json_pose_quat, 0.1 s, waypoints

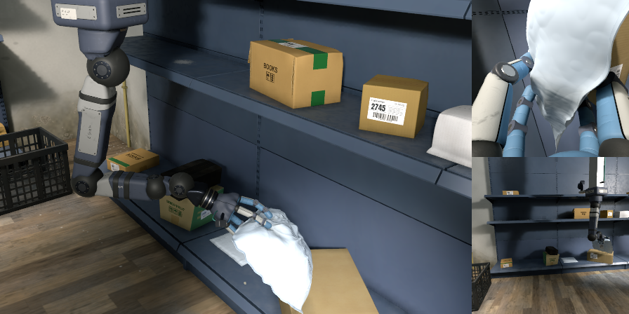R 166 -363 494, 37 -80 -47, 50 59 -63, 72, tips 0 -34 155, 37 25 151, 10 54 154, -37 -3 154. Base. Camera -960 -922 1217, 81 46 -38, 50 -87 1
{"arm": {"position": [0.166, -0.363, 0.494], "rotation": [0.294, 0.151, 0.843, -0.425], "gripper": 0.072, "thumb": [0.000, -0.034, 0.155], "index": [0.037, 0.025, 0.151], "middle": [0.010, 0.054, 0.154], "ring": [-0.037, -0.003, 0.154]}, "base": [0.000, 0.000, 0.000]}

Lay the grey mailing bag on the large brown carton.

{"arm": {"position": [0.167, -0.363, 0.495], "rotation": [0.294, 0.153, 0.843, -0.424], "gripper": 0.058, "thumb": [0.000, -0.009, 0.147], "index": [0.017, 0.010, 0.149], "middle": [0.000, 0.032, 0.154], "ring": [-0.019, 0.000, 0.150]}, "base": [0.002, -0.025, 0.032]}
